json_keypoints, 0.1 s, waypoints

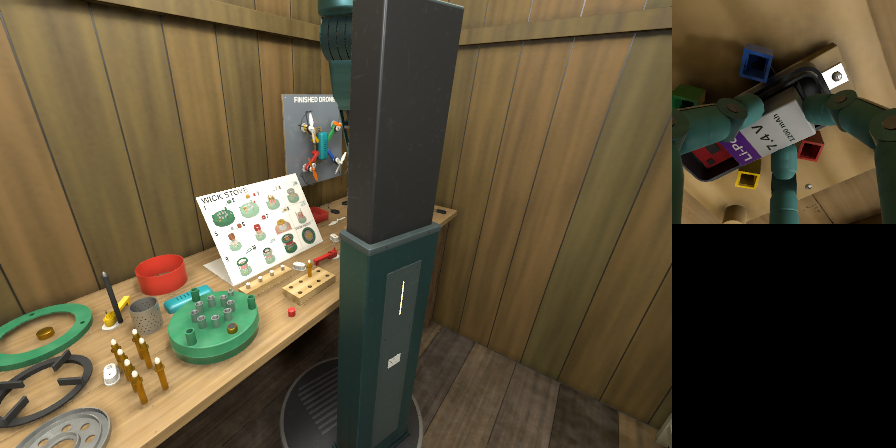R 310 -413 847, -6 -6 -100, -72 70 1, 29, tips 0 -24 151, 19 11 152, -20 12 152. Base. Camera -583 489 1352, 75 -53 -40, -57 -82 1
{"arm": {"points": [317.8, -406.0, 966.5, 327.8, -430.1, 846.8, 292.3, -395.7, 847.1], "thumb": [0.0, -23.8, 151.4], "index": [19.1, 11.1, 151.9], "middle": [-19.9, 11.5, 151.7]}, "base": [0.0, 0.0, 0.000]}

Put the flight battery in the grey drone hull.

{"arm": {"points": [319.0, -404.8, 964.9, 323.8, -421.6, 844.9, 299.0, -397.5, 845.6], "thumb": [-1.0, -5.8, 142.7], "index": [8.0, 1.0, 145.8], "middle": [-2.1, -8.4, 139.8]}}
